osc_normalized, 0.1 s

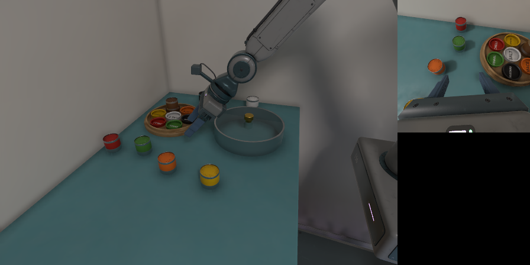R 649 68 955, 61 18 -77, 31 -95 2, 72. Base. Camera 402 565 1294, 34 -76 -55, -92 -38 -5

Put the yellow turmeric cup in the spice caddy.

[-0.096, 0.111, -0.013, -0.012, 0.017, 0.043, -0.31, 0.000, 0.000, 0.000]
